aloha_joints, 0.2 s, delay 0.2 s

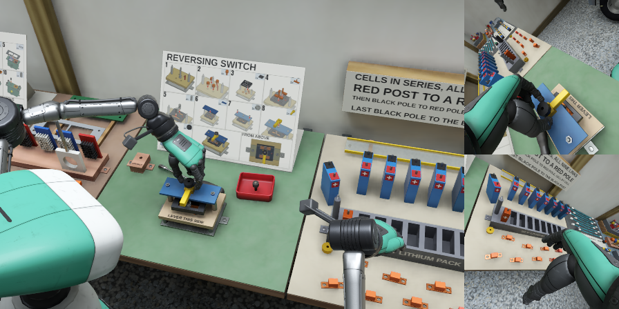R joints 73 65 -39 109 -113 89 -147, 535 -308 1069, 0 0 -100, 100 0 0, 96, tips 15 -12 123, 21 106 124, 4 106 125, -13 107 122, -28 104 102. L joints 126 58 -119 99 131 -57 -50, 502 177 980, -1 0 -100, -22 98 0, 19, tips 15 -23 124, 15 -71 126, 7 -44 72, -10 -40 62, -22 -39 56. Torso joints 224. Base. Camera -41 -550 1926, 50 52 -69, 68 -73 -5
[2.199, 1.007, -2.075, 1.729, 2.292, -0.991, -0.879, 0.20, 0.015, -0.023, 0.124, 0.015, -0.071, 0.126, 0.007, -0.044, 0.072, -0.010, -0.040, 0.062, -0.022, -0.039, 0.056, 1.282, 1.137, -0.680, 1.898, -1.977, 1.558, -2.569, 1.00, 0.015, -0.012, 0.123, 0.021, 0.106, 0.124, 0.004, 0.106, 0.125, -0.013, 0.107, 0.122, -0.028, 0.104, 0.102, 0.224, 0.000, 0.000, 0.000]

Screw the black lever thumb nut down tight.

[2.487, 1.052, -2.351, 2.030, 1.721, -0.709, 0.248, 0.21, 0.015, -0.022, 0.124, 0.015, -0.070, 0.126, 0.006, -0.044, 0.074, -0.010, -0.040, 0.064, -0.021, -0.039, 0.059, 1.282, 1.136, -0.681, 1.897, -1.979, 1.558, -2.569, 1.00, 0.015, -0.012, 0.123, 0.021, 0.106, 0.124, 0.004, 0.106, 0.125, -0.013, 0.107, 0.122, -0.028, 0.104, 0.102, 0.224, 0.000, 0.000, 0.000]
